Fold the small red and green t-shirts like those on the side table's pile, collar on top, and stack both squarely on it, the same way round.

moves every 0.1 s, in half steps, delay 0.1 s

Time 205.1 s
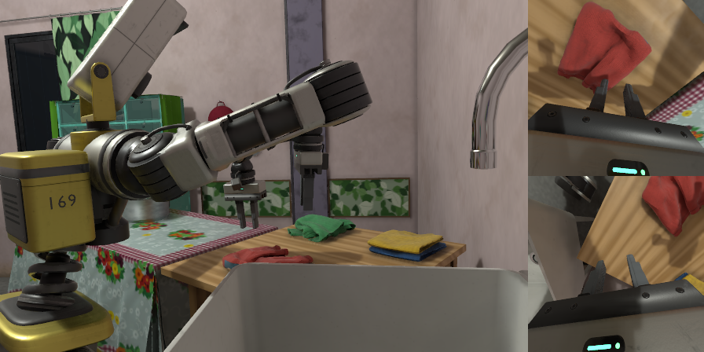C508 R522553488494600505497495600039e528494414 L487577549507600504410504543029e416535569

R514522520502514501500 L511500513500534504500
R514522520502514501500 L511500513501534503500
R514520520502516504500 L509498512501534503500e507484500
R513522521502514504500 L509500512502534501500
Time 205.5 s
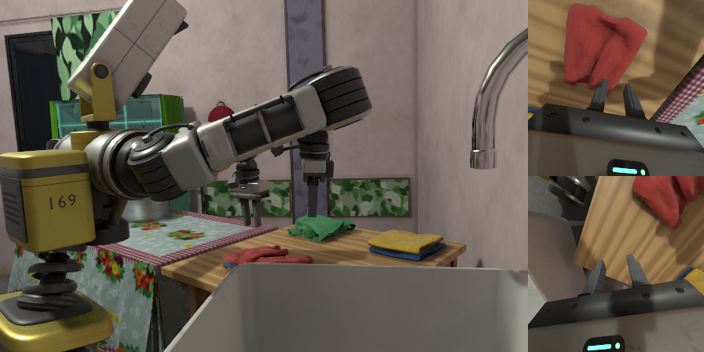C508 R526557493493600506508495600039e529496418 L489576552505600503424501565029e418534568

R513522521501514503500 L512502511502534497503
R511522525500516504500e501502526 L512502511500536496500
R509522528501516505500 L511502513500536496500
R506522529502514504500 L512502511500536496500
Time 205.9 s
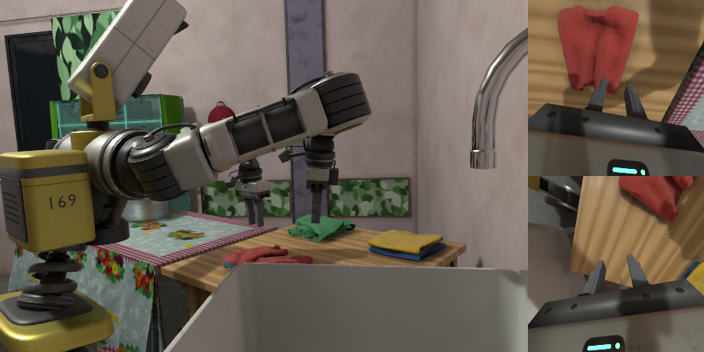C508 R528562498491599508520494598039e530497422 L492577554506600502444502583032e418532568

R505522531501514503500 L510504510500538496500
R504520533500514504500 L511506509499538495500
R502522536500516504500 L512506511499536495500
R501522538502516504500 L512506511500536496500
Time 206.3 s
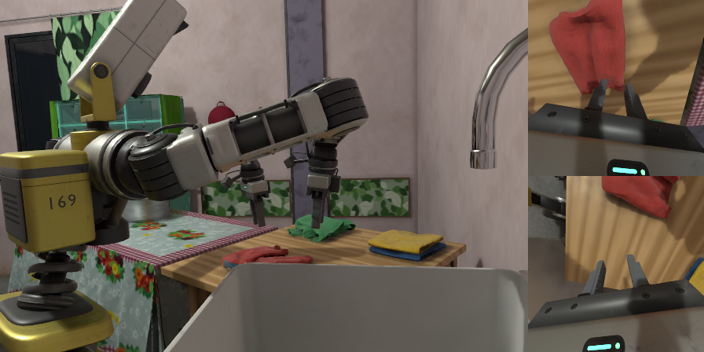C508 R530567504488599509530495595039e530499429 L494577557510599500469504595032e418532568

R499522538502514504497 L511506509500536496500
R498522540501514505497 L511508509500536496500
R496524544500516504500 L511510509500538496500
R496524544500516504500 L511510509500538496500
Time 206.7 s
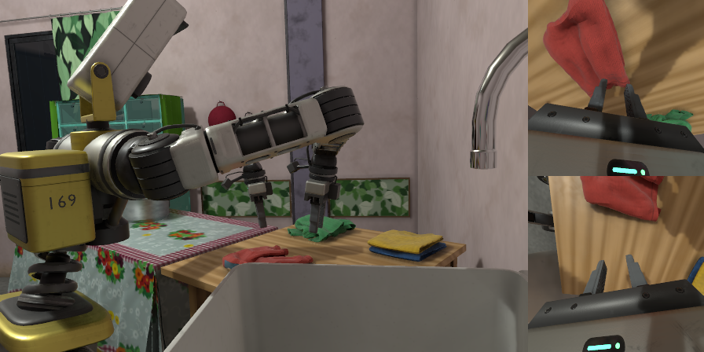C508 R530572513486598511541495591036e530502436 L497579559513599496496504600032e418533568

R494522543502514504500 L512510507500536496500
R493522544502514504500 L512510507501536494500
R492524546500514504500 L512510507501536494500
R493524549500516504500 L512512507500536496500
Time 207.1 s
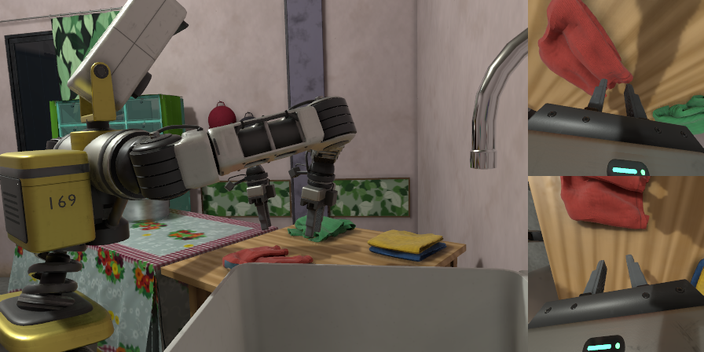C508 R528577522484598513552497586036e529506445 L499581560515599493524504597032e419534567

R493524549502516504500 L515512506500538496503
R491524548502514504500 L515512506500538496500e514498492
R490524550500514504500 L513514505500536496500e513494494
R489524551500516504500 L512514507500536496500e514498492
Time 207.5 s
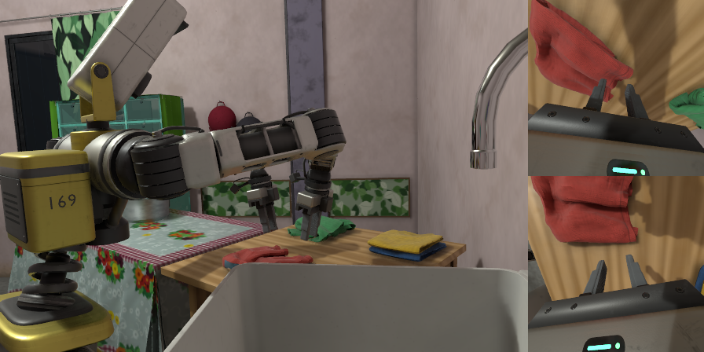C508 R527582533482597516561498579036e526511455 L502584562516598488550503587035e422534566

R491522548502514504500 L513514505500534496500
R495512529502508501500 L509508501499522497500
hold
hold
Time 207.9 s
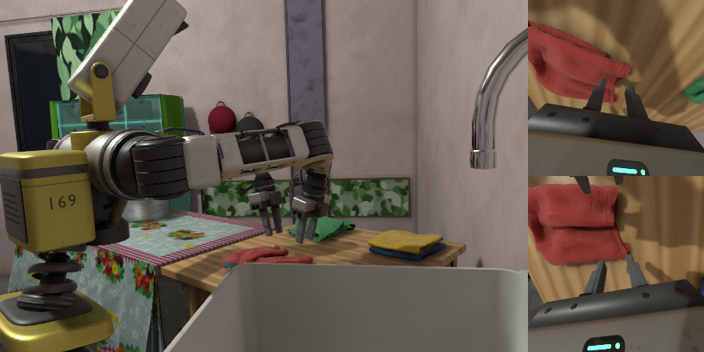C508 R525586542481597517568500573036e521515464 L505587563515598484568501573035e425534564

hold
hold
R500500500
R501506503 L498506503
R500520507499500502500 L500518507499500502500
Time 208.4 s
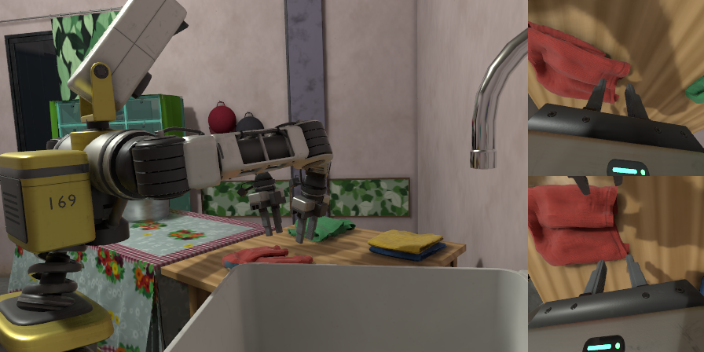C508 R525586542482597517568500573036e521515464 L505586563515598484569501573035e425534564

R499528509496500502500 L501528510
R500530507 L501530510498500503500
R500526507497500501500 L499528509
R500526507497500501500 L500526504500500504500
